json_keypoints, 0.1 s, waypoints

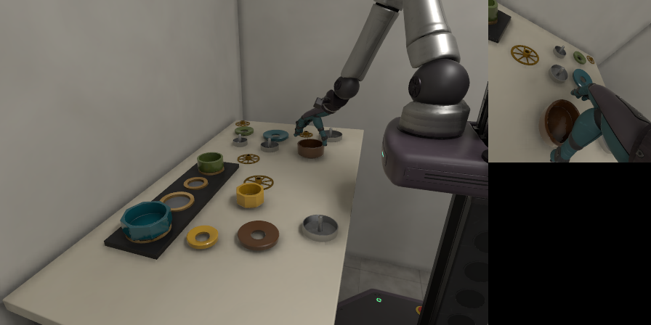R 392 -252 68, 4 -2 -100, 88 -46 4, 96, tips 15 -18 119, 21 110 122, 4 112 122, -13 113 118, -28 110 98. Base. Camera 191 835 490, 36 -83 -42, -93 -38 -5
{"arm": {"points": [387.8, -249.6, 187.8, 341.1, -225.3, 65.4, 443.8, -279.1, 70.5], "thumb": [15.2, -18.1, 119.3], "index": [21.1, 110.4, 122.3], "middle": [3.9, 112.0, 122.3], "ring": [-12.7, 112.9, 118.1], "little": [-28.2, 110.2, 98.2]}, "base": [0.0, 0.0, 0.000]}

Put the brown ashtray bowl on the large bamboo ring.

{"arm": {"points": [387.8, -249.6, 167.9, 340.9, -225.7, 45.4, 443.9, -278.7, 50.5], "thumb": [15.2, -19.2, 119.2], "index": [21.4, 114.4, 120.3], "middle": [4.0, 112.4, 121.8], "ring": [-12.6, 113.0, 117.8], "little": [-28.1, 110.2, 97.8]}, "base": [0.1, -0.9, 0.000]}
